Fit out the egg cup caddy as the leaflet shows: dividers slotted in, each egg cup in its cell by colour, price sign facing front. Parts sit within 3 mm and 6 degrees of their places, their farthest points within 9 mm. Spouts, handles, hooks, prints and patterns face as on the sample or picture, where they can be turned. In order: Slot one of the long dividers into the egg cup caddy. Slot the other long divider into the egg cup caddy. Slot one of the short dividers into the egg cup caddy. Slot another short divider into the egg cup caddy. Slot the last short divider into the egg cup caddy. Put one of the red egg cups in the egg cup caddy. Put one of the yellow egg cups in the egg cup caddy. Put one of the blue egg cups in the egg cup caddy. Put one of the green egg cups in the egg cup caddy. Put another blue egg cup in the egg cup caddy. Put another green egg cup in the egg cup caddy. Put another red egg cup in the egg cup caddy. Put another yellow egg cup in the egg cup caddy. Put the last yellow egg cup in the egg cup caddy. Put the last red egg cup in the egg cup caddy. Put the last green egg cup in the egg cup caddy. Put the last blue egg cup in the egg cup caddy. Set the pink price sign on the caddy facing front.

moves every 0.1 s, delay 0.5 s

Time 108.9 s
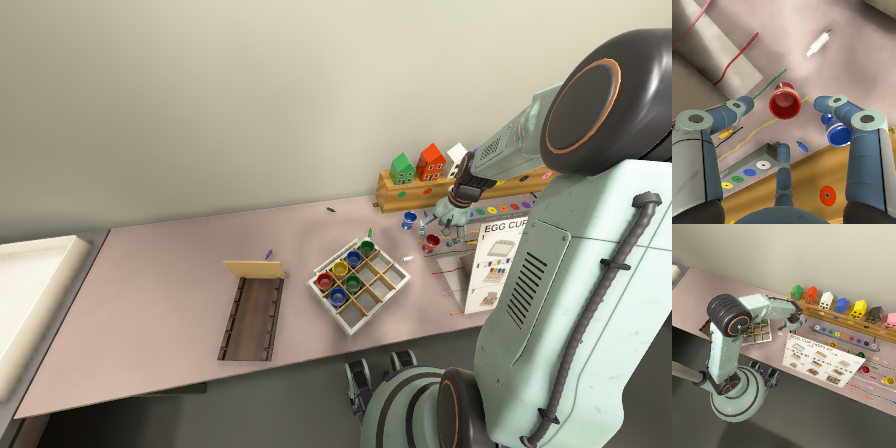C553 R580649354500600500449499586077t500454646i540523647m460523647e560523295

R500507500500501500500t500504500i495498500m504497500
R500504499t500504500i495498500m505497500
Rt500504500i496497500m505497500
Rt500504500i496497500m505497500
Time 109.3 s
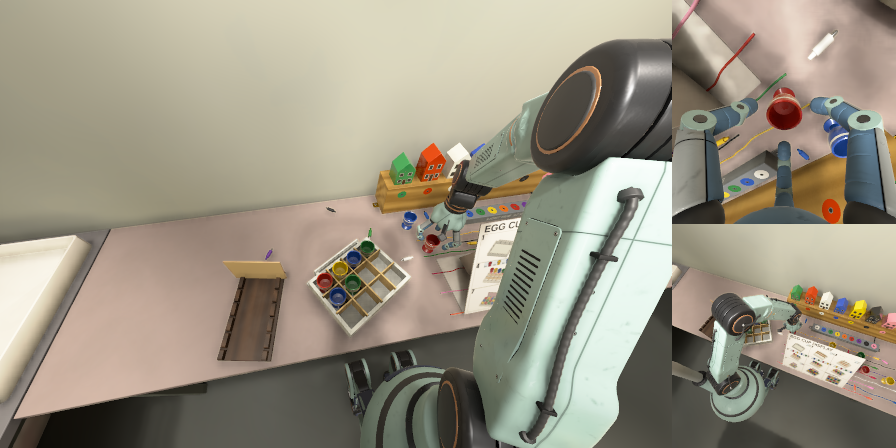C553 R579654353500600500449500586068t500458646i537521647m464521647e561526298

Rt500504500i496497500m505497500
Rt500504500i495498500m505497500
Rt500504500i495498500m505497500
Rt500504501i495498500m505497500
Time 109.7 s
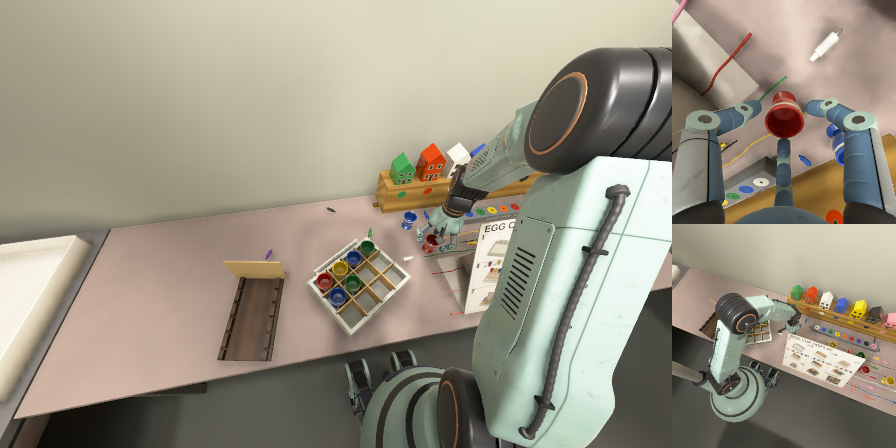C553 R579658353500600500450500586057t500463646i531518647m469518647e561527300

Rt500504501i500500499m501500500
Rt500502500i500500499
Rt500505498i491495497m509495496
R500499500t500510496i483490494m517490493
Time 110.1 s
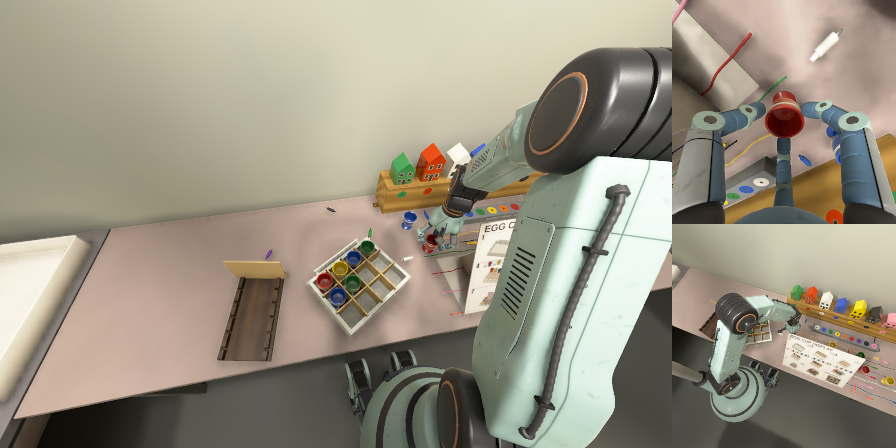C553 R579658353500600500450500586046t500468646i527515647m474515647e561527300

R500495500t500514494i478488490m522487489
R499488500t500514494i479489491m521489490
R496478498
R491468495
